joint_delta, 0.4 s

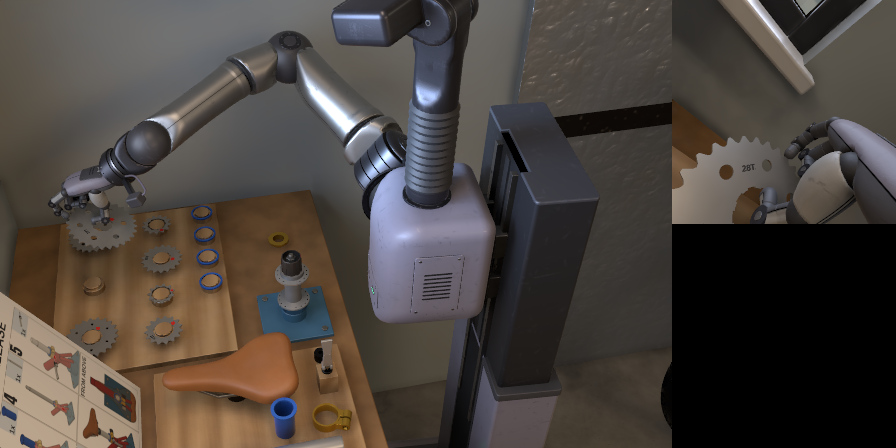R joints 128 56 50 105 -119 -46 68, 598 -212 169, 25 0 -97, 96 -8 25, 23, tips 14 15 92, 14 62 91, 5 38 53, -8 35 47. Torso joints 698. Base. Camera 275 852 1044, -8 -75 -65, -99 11 -1

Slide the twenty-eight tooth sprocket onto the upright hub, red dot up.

R518505501508519487485485t500515495i502486495m500500500r500501499 B500500500
